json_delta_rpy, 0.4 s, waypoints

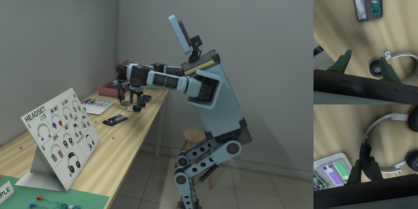R 628 -120 63, 0 1 -100, -100 10 0, 21. L 483 33 88, 0 0 -100, 74 -67 0, 70. Base. Camera 125 1550 586, 13 -94 -30, -98 -17 10

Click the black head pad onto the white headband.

{"right": {"position": {"x": 1.5, "y": -6.6, "z": -5.4}, "rotation": {"roll": 0.3, "pitch": -0.4, "yaw": -0.5}, "grip": 0.00}}
